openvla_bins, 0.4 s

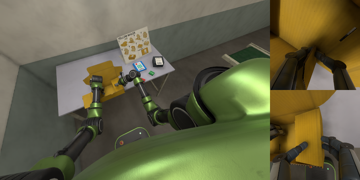R -143 -53 879, -36 20 91, 86 -30 41, 35, tips 0 -27 142, 12 24 145, -12 25 145. L -344 12 917, -2 15 99, -59 80 -13, 0, tips 0 6 141, 12 -8 145, -12 -7 145. Base. Camera 820, 0 -50 -87

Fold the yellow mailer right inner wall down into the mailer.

128 128 129 127 128 128 27 128 127 129 128 128 129 128 128 129 128 128 129 128 128 128 0 128 128 128 128 128 128 128 128 128 128 128 128
